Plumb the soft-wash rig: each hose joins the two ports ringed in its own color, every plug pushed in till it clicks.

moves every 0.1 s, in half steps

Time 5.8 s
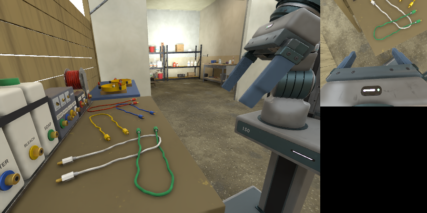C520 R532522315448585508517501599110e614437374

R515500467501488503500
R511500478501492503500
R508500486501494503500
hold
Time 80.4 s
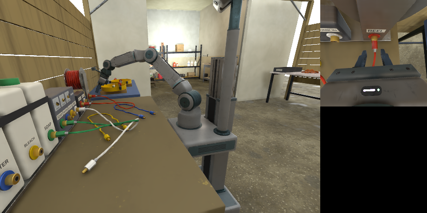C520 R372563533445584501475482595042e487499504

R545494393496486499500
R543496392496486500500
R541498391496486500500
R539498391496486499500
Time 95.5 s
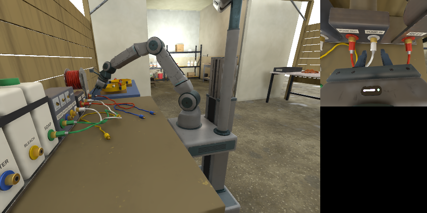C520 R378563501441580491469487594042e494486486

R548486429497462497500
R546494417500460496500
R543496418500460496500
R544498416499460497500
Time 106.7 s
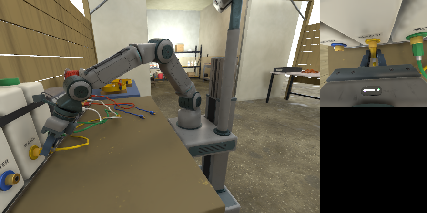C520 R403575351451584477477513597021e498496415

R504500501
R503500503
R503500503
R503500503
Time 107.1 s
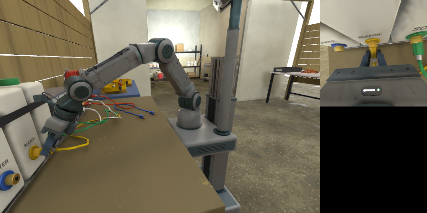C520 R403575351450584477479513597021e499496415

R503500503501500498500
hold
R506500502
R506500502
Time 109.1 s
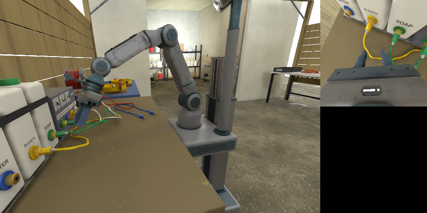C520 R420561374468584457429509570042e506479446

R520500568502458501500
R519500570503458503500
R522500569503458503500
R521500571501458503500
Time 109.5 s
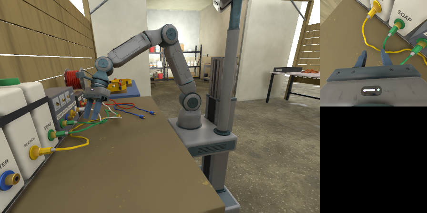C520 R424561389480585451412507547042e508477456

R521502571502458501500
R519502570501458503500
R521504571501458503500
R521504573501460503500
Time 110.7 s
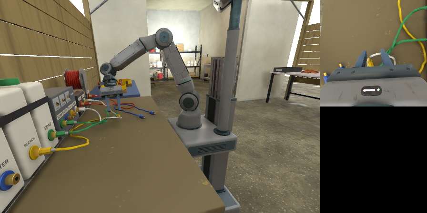C520 R437569430520584450407501464042e504479472

R509542536499470502500
R507534526501478503500
R507522516501486503500
hold
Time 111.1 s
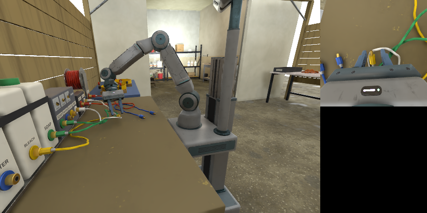C520 R438576435526585453413500451042e499481475

R501502503500498500500
R500500500
hold
R498500499498500499492
R497502507493500495500
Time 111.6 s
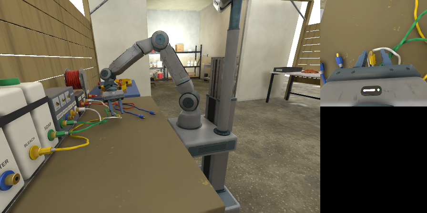C520 R438576435526584453413500451034e499482475

R495504517486498492500
R493508523480498490500
R493510523477498487500
R495516517481498488500
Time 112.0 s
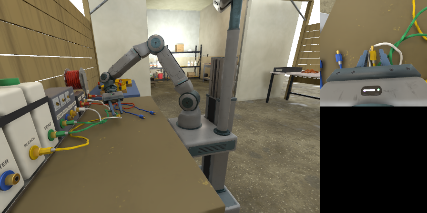C520 R437577439533575442414500450034e493486480

R498520510486498492500
R501518503493498495500
R500514500497500497500
R500508500498500499500
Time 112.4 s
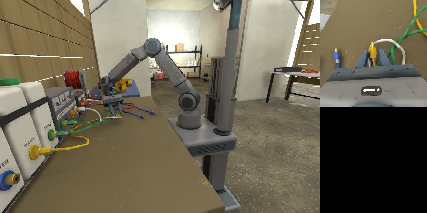C520 R437581440536571439414500449034e489489484

hold
hold
hold
R500500500500500500466
hold
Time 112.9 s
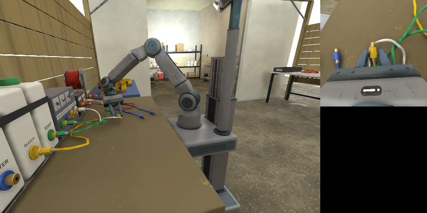C520 R437581440536571439414499449023e489489484

hold
hold
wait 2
R496480500500502500500
R492462499502508501500
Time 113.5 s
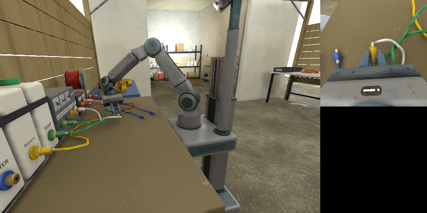C520 R436579440535571439413500450020e489489484

R487456499504518501500
R486464499506528502500
R484468498506536502500
R486470499507538503500
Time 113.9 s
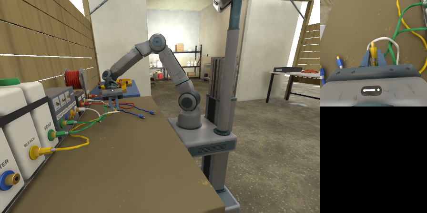C520 R434571440522573435405500468020e496484481

R483470500507538503500
R480472501507538503500
R476474501507538503500
R472476500508538501500
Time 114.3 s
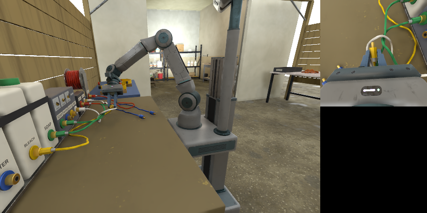C520 R429566440503577436400499494020e505479478

R470480501506538500500
R465484501506540500500
R464488503508540501500
R463490500509538499500
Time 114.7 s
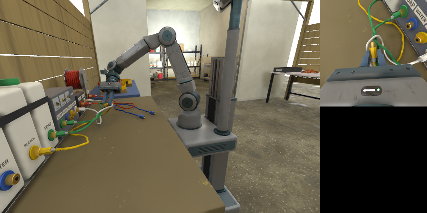C520 R422563440487580441402499521020e510477474

R463492500509538499500
R462496502507538498500
R462498502507538498500
R462500504507538498500
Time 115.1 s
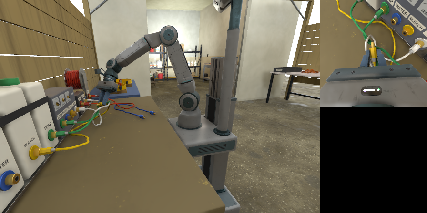C520 R415562440474583450411499546020e511476471

R462500502508538497500
R464502505508538497500
R464506503508540497500
R464510503508540497500
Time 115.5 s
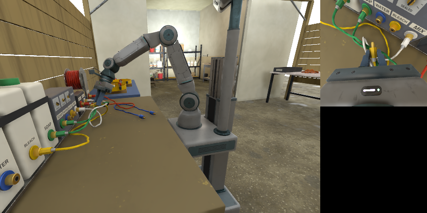C520 R408563440464585463427499568020e510476468

R467512502506538496500
R469516503507538494500
R471520503505540493500
R471522502507540494500
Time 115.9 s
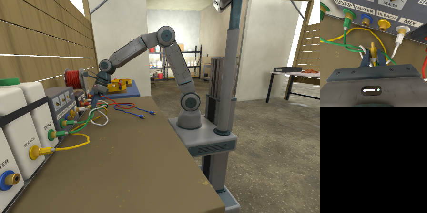C520 R402566441459588476447499585020e506477464

R475524503505540493500
R478524502504538495500
R480524501502536494500
R480524501502530494500
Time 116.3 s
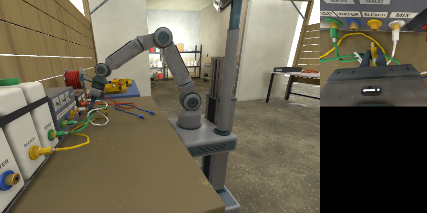C520 R397571441458590489470498595020e502479459

R478526500501522496500
R481526499501514498500
R488518497
hold
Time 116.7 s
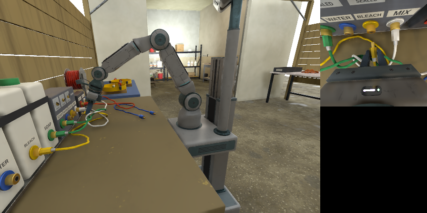C520 R395575441459591493478498598020e498482455

hold
hold
R487496495
R475492492500502500500
R470494490
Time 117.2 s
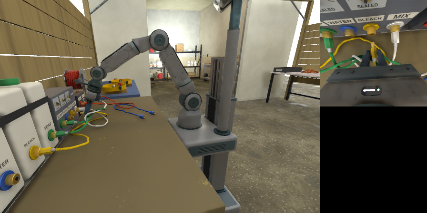C520 R393574440459591493479498598020e496483455

R471498491
R473504493
R474508494
R478506496
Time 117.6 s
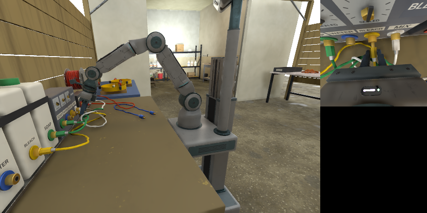C520 R388574439459591493479498598021e492485454

R480500496
hold
R488502497
hold
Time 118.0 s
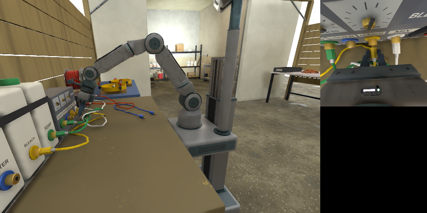C520 R386574438459591494479498598020e491486453

hold
R486502497
R480502496500498504500
R476502495
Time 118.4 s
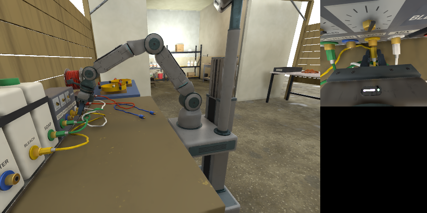C520 R385574438460591494479497598020e490487453

R476502495
R473502493498500506500
R474502494
R476502495
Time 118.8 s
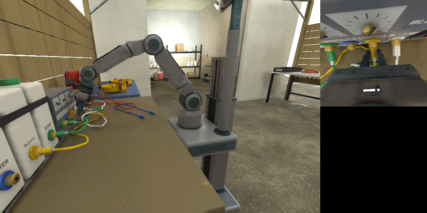C520 R384574438460591494479498598020e489488453

hold
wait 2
R476502495500498506500
R474502494499498508500
R474504494497500512500
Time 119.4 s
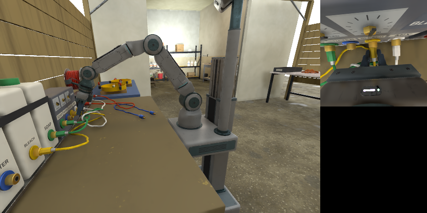C520 R384574438461592494479498598020e488488453

R478504496
R486502497500500506500
R494502500499500502500
R500502500
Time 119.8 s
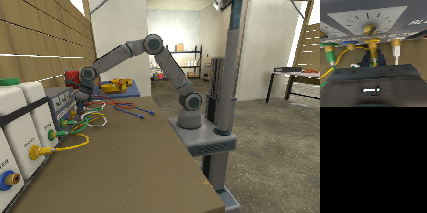C520 R384574438459591494479497598020e489487453

R502502501
hold
hold
R500502500500498500522
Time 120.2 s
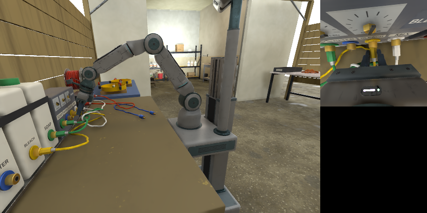C520 R384574438458591493479498598020e490487453

hold
hold
hold
R502496501
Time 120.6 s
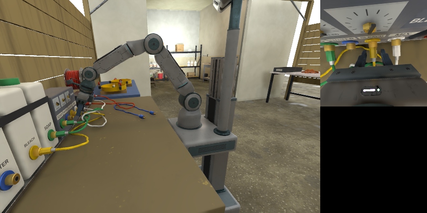C520 R384574438458591493478497598042e490487453

R512480503
R522460504
R536446506500490500500
R548446508500478500500
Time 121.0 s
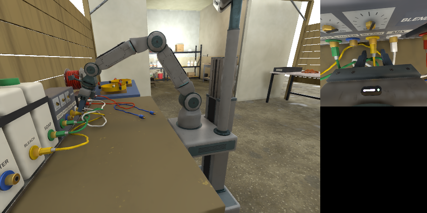C520 R388568438459591492476497597042e495483455

R557462514499468502500
R562480518497462501500
R563494521498460499500
R565496521500460500500
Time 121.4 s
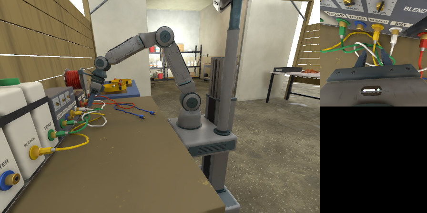C520 R400562442461590481453498588042e506478462

R565498520500460500500
R565498520499460502500
R565498521497460501500
R565498521498460499500
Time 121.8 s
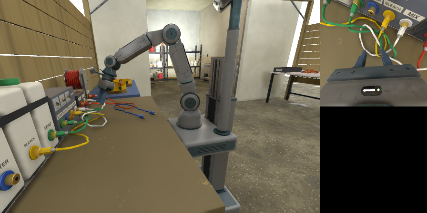C520 R413562446467590471431498572042e515474466

R565498521498460499500
R564500523498460499500
R566500524498460499500
R566500524500460500500
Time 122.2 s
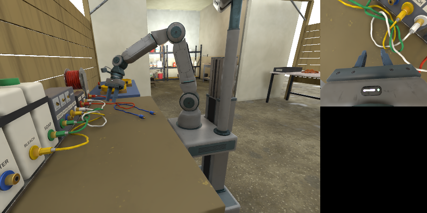C520 R427561450476589461414499551042e521473467

R567500522499460502500
R568500523498460499500
R566500524498460499500
R565502526498460499500
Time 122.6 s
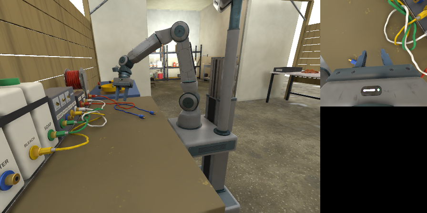C520 R440561455488589455403499525042e527472467

R568504525498460499500
R568504525498460499500
R566504524498460499500
R567504527498460499500
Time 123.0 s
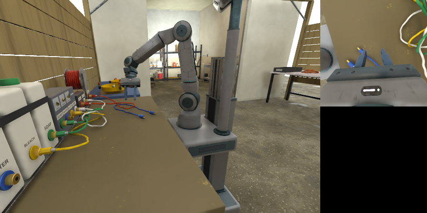C520 R454562460500588452400499497042e531471467

R567506527499460497500
R567510527499460497500
R565514526500460500500
R565518526500460500500
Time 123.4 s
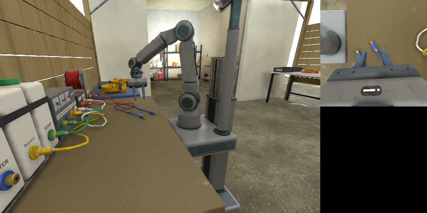C520 R467564465514587453405499470042e533471467

R561526524499460497500
R555534524499462497500
R546540520499464497500
R536538517500468500500
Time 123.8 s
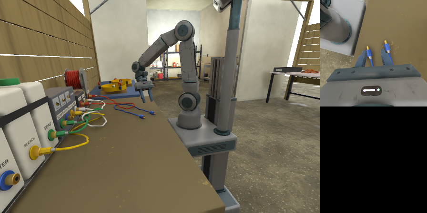C520 R479570470527587458416500446042e533471467

R526534510500474500500
R518524509500482500500
R511514504501490498500
hold
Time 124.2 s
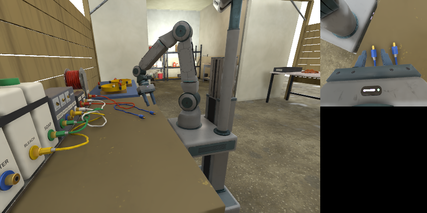C520 R483575472533587462425500434042e530471468

hold
hold
R500514500
R500530500498498499500
